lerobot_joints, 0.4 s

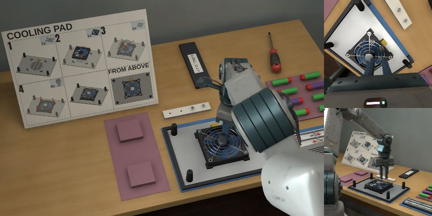R joints -61 39 -46 103 33 53 110, 508 233 74, 1 -1 -100, 95 -32 1, 20. Torso joints 453. Base. Camera -353 355 1181, 64 5 -77, 7 -100 -1
{"j1.pos": -61.0, "j2.pos": 38.5, "j3.pos": -45.8, "j4.pos": 103.0, "j5.pos": 33.3, "j6.pos": 52.9, "j7.pos": 109.5, "grip.pos": 19, "t1.pos": 452.8, "forward.pos": 0.0, "left.pos": 0.0, "turn_left.pos": 0.0}

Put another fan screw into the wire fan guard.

{"j1.pos": -51.4, "j2.pos": 41.8, "j3.pos": -33.3, "j4.pos": 90.1, "j5.pos": 25.6, "j6.pos": 55.9, "j7.pos": 70.8, "grip.pos": 18, "t1.pos": 452.8, "forward.pos": 0.0, "left.pos": 0.0, "turn_left.pos": 0.0}
